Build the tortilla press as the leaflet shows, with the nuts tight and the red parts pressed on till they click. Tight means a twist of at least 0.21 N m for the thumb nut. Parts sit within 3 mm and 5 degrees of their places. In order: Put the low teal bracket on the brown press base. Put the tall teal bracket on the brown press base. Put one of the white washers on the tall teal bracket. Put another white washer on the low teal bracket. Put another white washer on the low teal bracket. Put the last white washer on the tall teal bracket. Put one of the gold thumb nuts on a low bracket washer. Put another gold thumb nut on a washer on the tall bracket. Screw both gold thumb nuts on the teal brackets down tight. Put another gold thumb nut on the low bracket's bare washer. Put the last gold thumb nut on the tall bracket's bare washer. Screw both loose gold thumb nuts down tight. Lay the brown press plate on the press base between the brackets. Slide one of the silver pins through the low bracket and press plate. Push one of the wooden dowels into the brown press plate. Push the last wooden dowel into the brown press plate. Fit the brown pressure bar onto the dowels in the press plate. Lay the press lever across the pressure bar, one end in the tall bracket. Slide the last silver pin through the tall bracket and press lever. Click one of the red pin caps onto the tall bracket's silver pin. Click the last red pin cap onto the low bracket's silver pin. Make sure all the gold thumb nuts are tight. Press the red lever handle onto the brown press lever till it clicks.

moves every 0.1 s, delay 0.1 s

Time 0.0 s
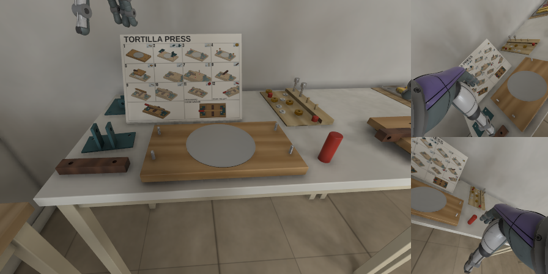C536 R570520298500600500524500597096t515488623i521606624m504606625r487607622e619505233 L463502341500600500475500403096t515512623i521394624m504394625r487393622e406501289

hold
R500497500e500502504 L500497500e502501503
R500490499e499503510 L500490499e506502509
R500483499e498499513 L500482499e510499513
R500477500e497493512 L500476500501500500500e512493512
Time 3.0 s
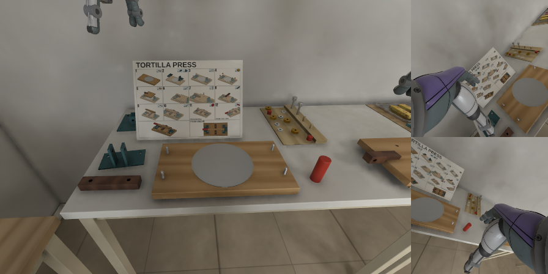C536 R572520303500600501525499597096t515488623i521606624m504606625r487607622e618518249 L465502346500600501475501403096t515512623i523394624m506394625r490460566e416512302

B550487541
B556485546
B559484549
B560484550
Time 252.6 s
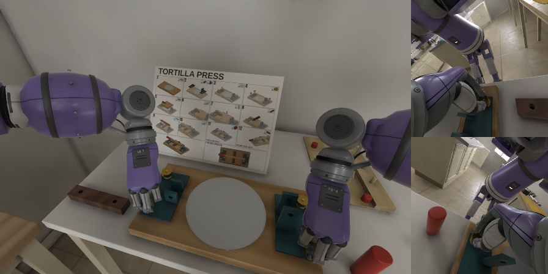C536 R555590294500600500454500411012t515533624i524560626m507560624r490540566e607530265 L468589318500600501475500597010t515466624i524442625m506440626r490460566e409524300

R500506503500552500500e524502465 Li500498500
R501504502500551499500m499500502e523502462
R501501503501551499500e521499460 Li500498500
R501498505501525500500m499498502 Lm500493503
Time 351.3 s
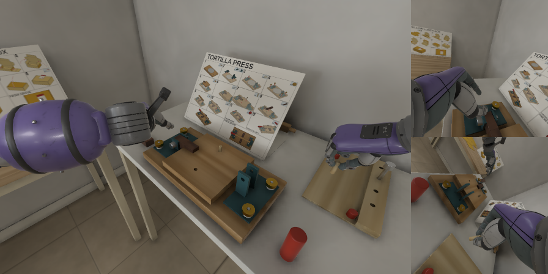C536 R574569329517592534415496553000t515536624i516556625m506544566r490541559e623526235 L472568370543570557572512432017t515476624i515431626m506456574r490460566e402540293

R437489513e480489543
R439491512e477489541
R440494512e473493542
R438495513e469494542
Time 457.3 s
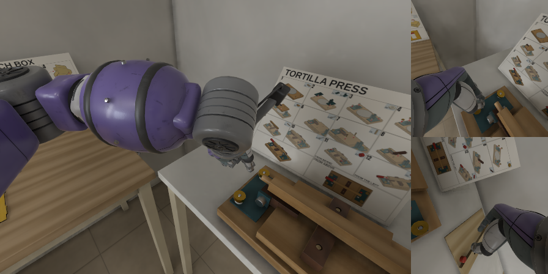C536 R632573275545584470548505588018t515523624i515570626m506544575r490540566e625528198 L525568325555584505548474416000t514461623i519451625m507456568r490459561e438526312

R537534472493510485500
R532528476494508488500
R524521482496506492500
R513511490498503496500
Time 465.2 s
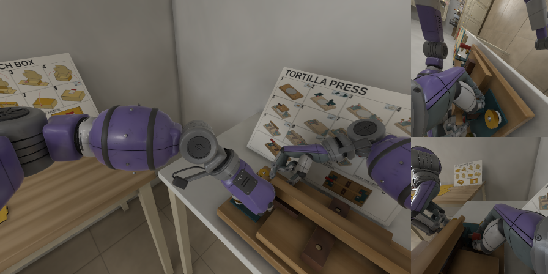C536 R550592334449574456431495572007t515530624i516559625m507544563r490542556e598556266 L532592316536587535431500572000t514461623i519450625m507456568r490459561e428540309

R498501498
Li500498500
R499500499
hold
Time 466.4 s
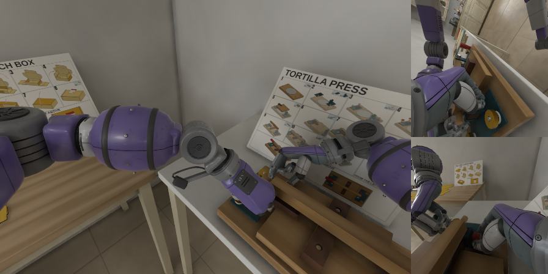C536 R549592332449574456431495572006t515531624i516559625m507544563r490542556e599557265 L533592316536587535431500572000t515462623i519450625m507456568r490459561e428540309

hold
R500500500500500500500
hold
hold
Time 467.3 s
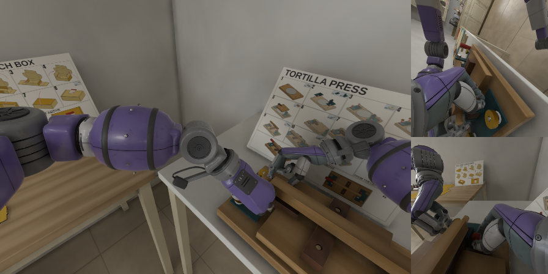C536 R549592332449574456430495572008t515529624i515561626m507544563r490542556e599557265 L533592316536587535431500572000t515462623i519451625m507456568r490459561e428540309

Rt500497500i500502500
Rt500498500 Lt500496499i499498500
Rt500501500i500502500m500500501r500500501
Rt500501500i500503500m500498503r500499505
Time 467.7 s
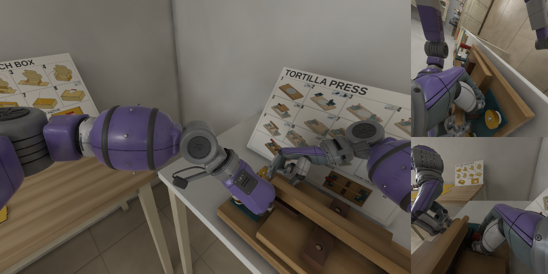C536 R549592332449574456430495572012t515527624i515563626m507544563r490542556e599557265 L533592316536587535431500572000t514462623i519450625m507456568r490459561e428540309

Rm500499507r500498507
Rm500500505r500498507
Rm500500503r500499505
R502500502m499501504r500500503
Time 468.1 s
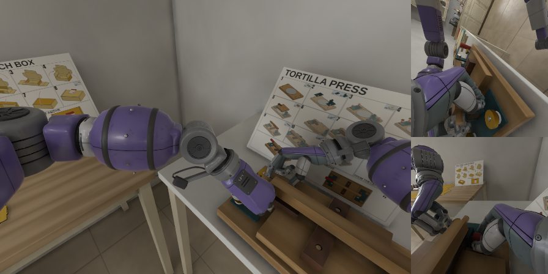C536 R549592332449574456430495572012t515528624i516566626m507543568r490540562e599557265 L533592316536587535431500572000t514462623i518450625m507456568r490459561e428540309

R505500506r500500502
R507499508m500501504
R507500507r500500501
R504500504m500500502
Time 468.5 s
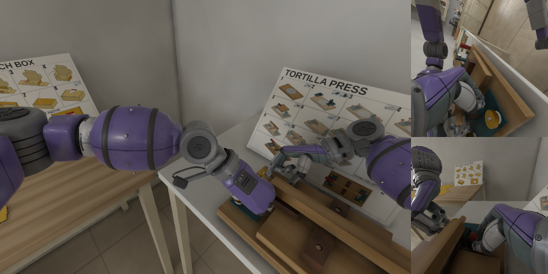C536 R550592334449574456430495572013t515528624i516567626m506544572r490540565e598556267 L533592316536587535431500572000t514462623i518450625m507456568r490459561e428540309

hold
R501500500
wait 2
Li500498500
Rt500502500i500496499 Li500498500
Rt500504500i500494499 Li500498500
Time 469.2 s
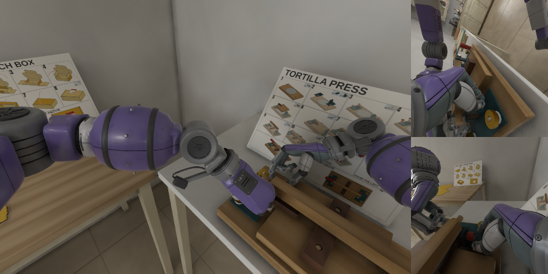C536 R552592335449574456430495572013t515528624i516567626m506544574r490540566e597556268 L533592316536587535431500572000t514462623i518450625m507456568r490459561e428540309

Rt500504500i500494500 Li500498500
Rt500504500 Li500498500
Rt500504500i500496500 Li500498500
Ri501495500 Li500498500
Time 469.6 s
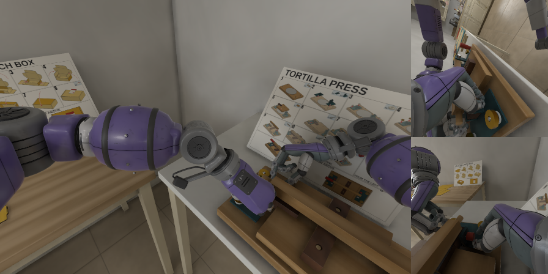C536 R552592335449574456430495572005t515532624i516560626m506544574r490540566e597556268 L533592316536587535431500572000t514462623i518450625m507456568r490459561e428540309

Rt500504500i501495500 Li500498500
Rt500504500i501495500 Li500498500
Ri500495500 Li500498500
Rt500504500i500495500 Li500498500
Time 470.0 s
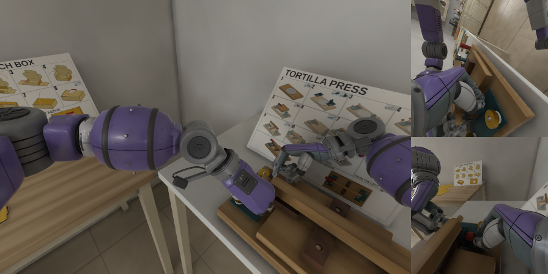C536 R552592335449574456430495572000t515537624i517555626m506544574r490540566e597556268 L533592316536587535431500572000t514462623i518450625m507456568r490459561e428540309

Rt499504500 Li500498500
Rt499504500 Li500498500
Rt500502500 Li500498500
Rt501505498i501493498m500500499r500500499 Li500498500
Ri501494498m500500497r500500497 Li500498500
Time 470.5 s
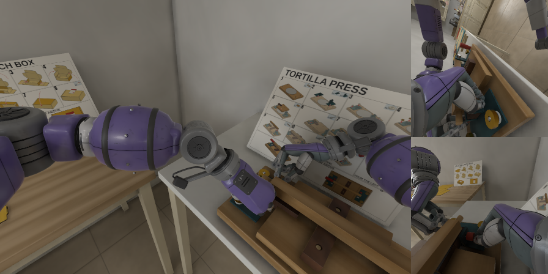C536 R552592335449574456430495572000t515540625i516552626m506544574r490540566e597556268 L533592316536587535431500572000t514462623i519450625m507456568r490459561e428540309

R499500499 Li500498500
R498500498m500500497r500500497 Li500498500
R497500497t500505499i500498499r500501498 L502500502i500498500
R496500496r500501500 L503500503i500498500
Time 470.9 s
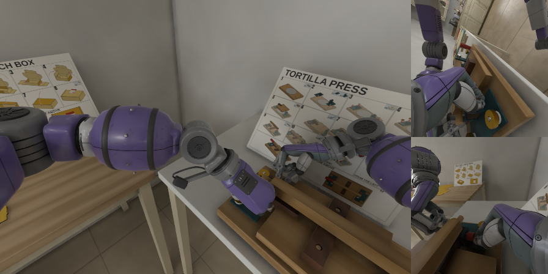C536 R551592335449575456430495572000t515538624i517549625m506544571r490540563e597556267 L533592316536587535431500572000t514462623i519450625m507456568r490459561e428540309

R495500496t500505499i500499500m500500501r500500501 L504500504i500498500
R493501495t500506499 L505500504t499493497i501502498
R493502494t500507498i500498499m500500502r500499501 L506500505t499488496i501507496m500500498r500499498
R492502493t501513496i501491497m500500499r500500499 L506500506t498487496i500507496m500500497r500499497
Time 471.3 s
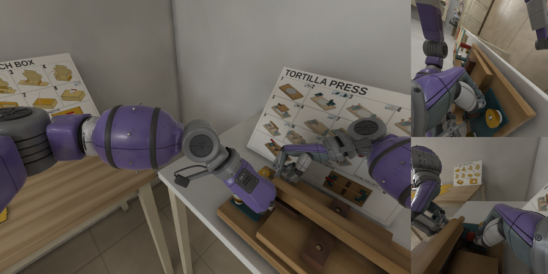C536 R551591335449575458431495572000t515539625i517550625m506544571r490541563e598556266 L533592317536587534431500572000t517462623i519451625m507456568r490459561e429540309

R491502493t501508498i501495499m500500497r500501498e504500497 Li500507496
R490502493t501504499i500498499m500500499r500500499 L506500506t497486496m500500497r500499497
Rt501506499i501496499m500500501r500500501 L506500506501500499500i500508496m500499498
R491502493t501503499i500499500m500500502 L505500505t497486496m500499498
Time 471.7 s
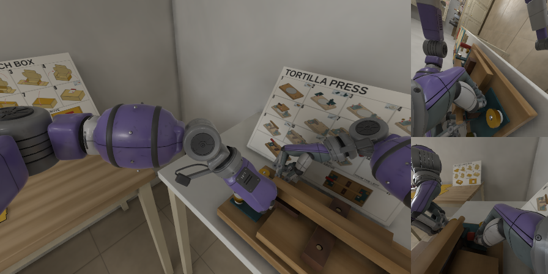C536 R551591334449575458432495573000t514540625i517550625m506544569r490541562e600555265 L534592317535587534431500572000t519461624i520452625m507456565r490458558e430540309

R493502495i500500501m500500503r500500503 L502500503i499509496r500499499
R496502498t502511497i502492497m500500501r500500501 L499500501t497485496
R499502501t502514495i502487495m500500497r500500497 L497500498t497487497i499508497
R502502504m500500497r500500497 L496500497t498490497i500505498m500500501r500501501
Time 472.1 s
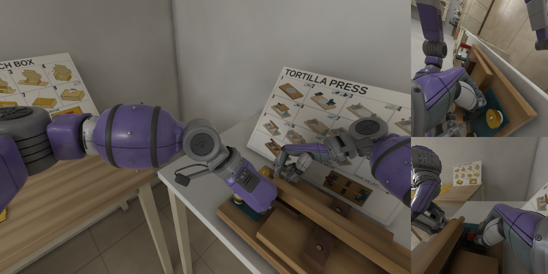C536 R551591334449575457431495573000t514541625i517552626m506544572r490541564e599555266 L533592317535587534431500572000t518460624i519451625m507455563r490457556e429540309

Ri503484494m500500497r500500497 L497501497t500484495i501511495m500500503r500501502e497496499
Ri502487495m500500497r500500497 Lt500497500i499499500m500501506r500502505
R501500500 Lm500501507r500502506
Rt501502500i498500500m500500497r500501498 Lt501496499i500501500m500501506r500502506
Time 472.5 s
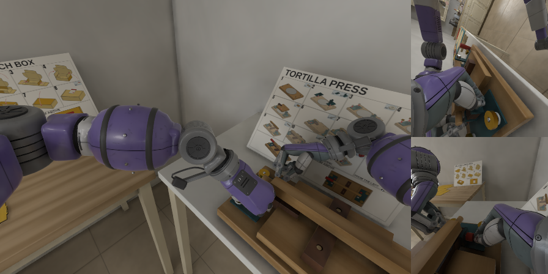C536 R551592335449574456430495572000t514541625i518549625m506544568r490541560e597555268 L532592316536587534431500572000t515459625i517448626m507456567r490458559e428539309

Rt501502500i500502501m500500502r500500502 Lt501486495i502514495m499500500r500500501
Rm500500504r500500504 Lm500500497r500500497
Rt501500500i499503501m500500505 Lt501495498i501507498r500500497
Rt501492500i499509501m500500504r500500504 Lt501497499i501504499m500500497r500499498
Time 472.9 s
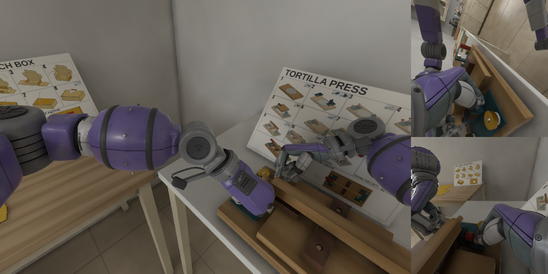C536 R552592335449574456430495572000t514540625i517552626m506544568r490541561e597555268 L532592316536587534431500572000t514457625i516448626m506456569r490459562e428539309

Rt501487499i498515500m500500504r500499504 Lm500499500r500499500
Ri498516500 Lt501496498m500500501r500500501
Ri499509498m500500502 Lm500500502
Rt500497500 Lr500500501
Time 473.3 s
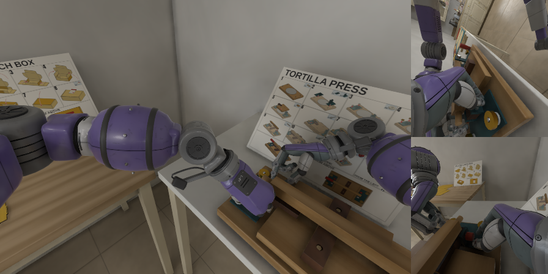C536 R552592335449574456430495572009t515530624i515563627m506544574r490540566e597555268 L532592316536587534431500572000t514459625i517448626m506456568r490459560e428539309

Lt501495498i501505498
hold
Lm500500499
Li501504499r500500499
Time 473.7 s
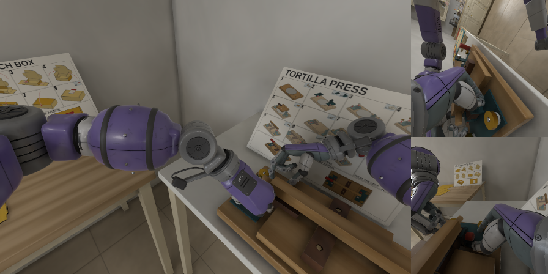C536 R552592335449574456430495572014t515526624i515567625m506544574r490540566e597555268 L532592316536587534431500572000t515459624i517448626m506456569r490459561e428539309

hold
R499500500 Lt500496499
R497500497
R494501493
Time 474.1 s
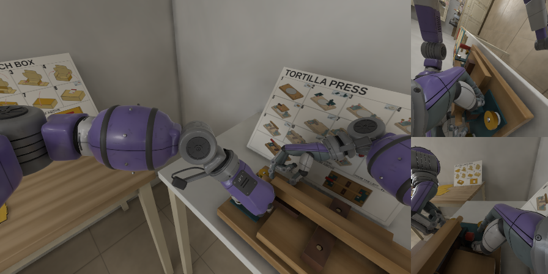C536 R552592335449574456430495572014t515526624i515567625m506544574r490540566e597555268 L532592316536587534431500572000t515458624i518447626m506456568r490459560e428539309

R493500492
R494500493
R496500496
hold
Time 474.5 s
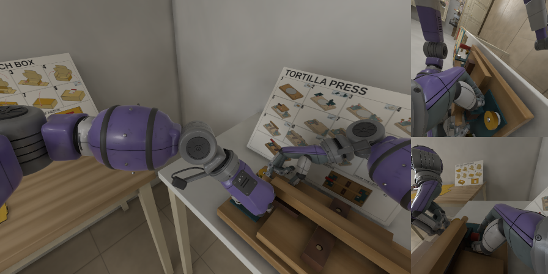C536 R549592333450575457430495572014t515526624i515567625m506544574r490540566e599556265 L532592316536587534431500572000t514459624i518448626m506456568r490459560e428539309

hold
Li500504498
Rt500504500i500498500
Rt500506500i500496500 Lt500497498
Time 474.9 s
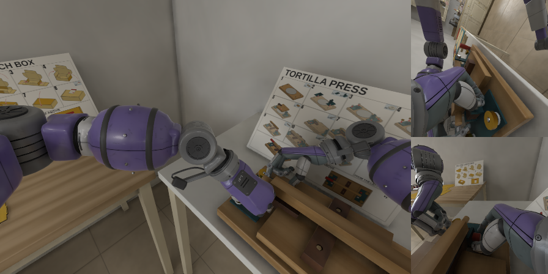C536 R548592332449574456430495572014t515526624i515567625m506544574r490540566e600556265 L532592316536587534431500572000t514459624i518448626m506456568r490459560e428539309

Rt500506500i500496500 Li501503499
Rt500505500i500495500
Rt500500499i501495500 Lt501497499
Rt500503499i500497499
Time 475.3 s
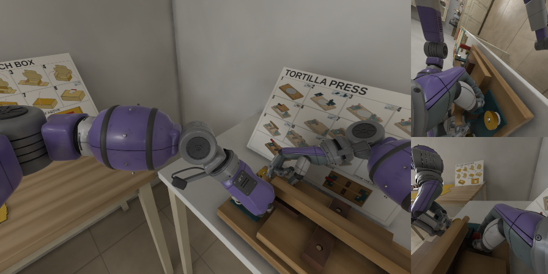C536 R548592332449574456430495572007t515531625i515563626m506544574r490540566e600556265 L532592316536587534431500572000t514459623i518447626m506456568r490459560e428539309

Rt501508498i501494498m500500498r500501498
Rt501513497i501491497m500500497r500500497
Rt501513496i502490497
Rt501513496i502489496m500500497r500500497
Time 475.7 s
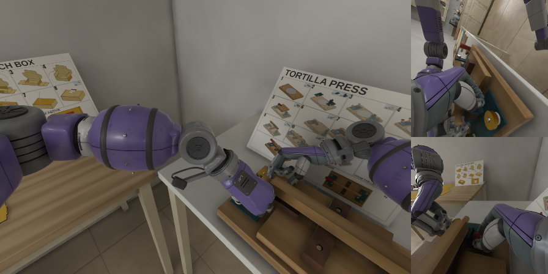C536 R548592332449574456430495572005t515532624i515562625m506544572r490540564e600556265 L532592316536587534431500572000t515459623i518447626m506456568r490459560e428539309

Rm500500497r500500497
R501500501i501488496m500500497
R502500502m500500497r500500497
Rt501513496m500500497
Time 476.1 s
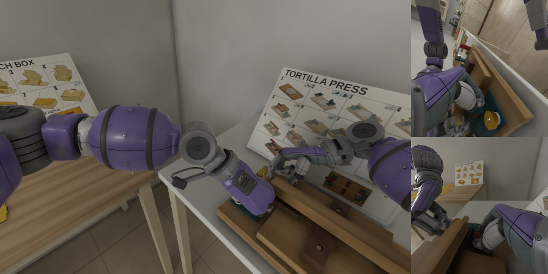C536 R549592332449574456430495572005t515533624i515562625m506544569r490540561e600556265 L532592316536587534431500572000t515459623i518447626m506456568r490459560e428539309

R501500501m500500497r500501497
R501500501m500500497
hold
Rm500501497r500501499
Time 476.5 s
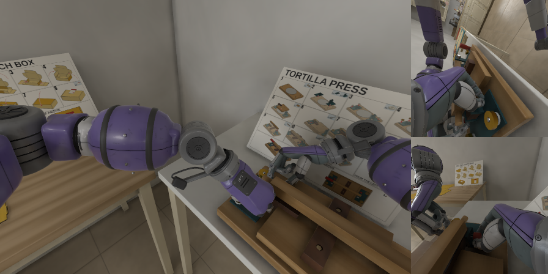C536 R549592333449574456430495572005t515533624i515562625m506544565r490541557e599556265 L532592316536587534431500572000t515459623i518447626m506456568r490459560e428539309

hold
Li500504499
R501500502r500501499
R503500503
R504500504
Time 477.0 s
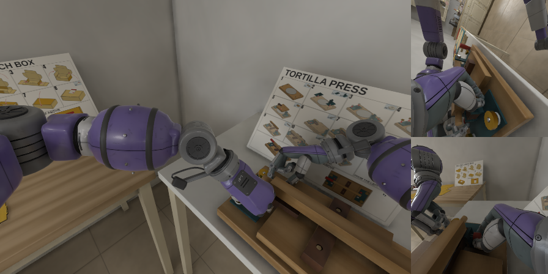C536 R550592333449574456430495572005t515533624i515562625m506545563r490542556e599556266 L532592316536587534431500572000t515459623i518448626m506456568r490459560e428539309

R505500504
R505500504
R504500504
R502500503 Li500503499
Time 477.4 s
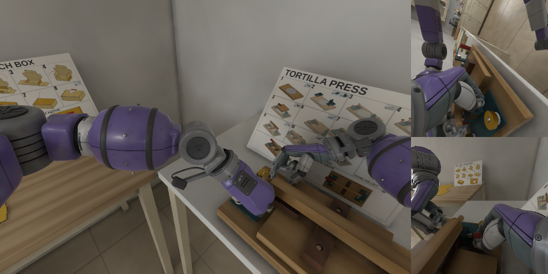C536 R552592335449574456431495572005t515533624i515562625m506545563r490543556e597555267 L532592316536587534431500572000t515459623i518448626m506456568r490459560e428539309

hold
hold
R499500499501500499500 L501500501
R498500498502499497500 L501500502
